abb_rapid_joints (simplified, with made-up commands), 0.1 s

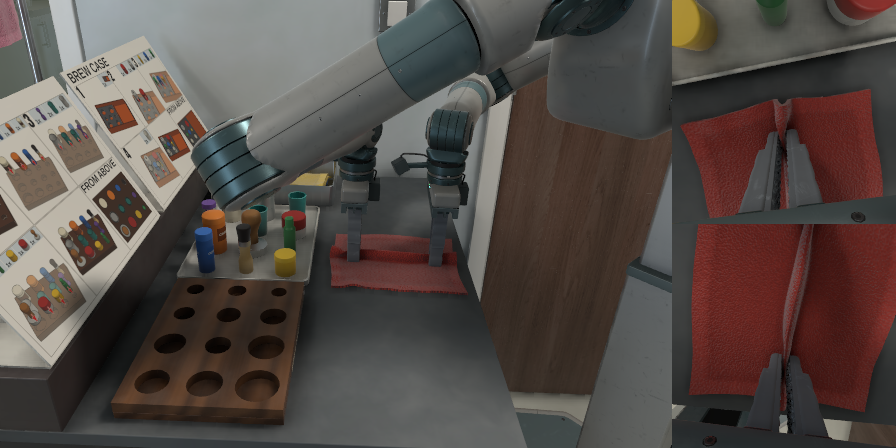R joints 57 -5 -107 110 55 -90 75, 276 138 16, 0 0 -100, 72 -70 0, 7. L joints 40 53 -76 127 51 -86 -62, 389 252 16, 0 0 -100, 71 -70 0, 8. Torso joints 795. Base. Camera -319 894 571, 68 -57 -46, -64 -77 1
T_ROB_R: MoveAbsJ [57.5,-5.5,-107.1,110.2,54.8,-89.8,74.9], v10, fine, tool0;
T_ROB_R: g_MoveTo 7.0;
T_ROB_L: MoveAbsJ [40.2,52.7,-76.0,127.4,50.5,-86.5,-62.3], v10, fine, tool0;
T_ROB_L: g_MoveTo 7.7;
Set_torso [795.0];
Set_base [0.0,0.0,0.0];

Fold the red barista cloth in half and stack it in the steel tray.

T_ROB_R: MoveAbsJ [57.4,-5.4,-107.2,109.9,54.7,-89.5,74.6], v20, fine, tool0;
T_ROB_R: g_MoveTo 8.0;
T_ROB_L: MoveAbsJ [40.0,52.6,-76.1,127.0,50.5,-86.2,-62.5], v20, fine, tool0;
T_ROB_L: g_MoveTo 8.3;
Set_base [-0.1,0.0,0.0];
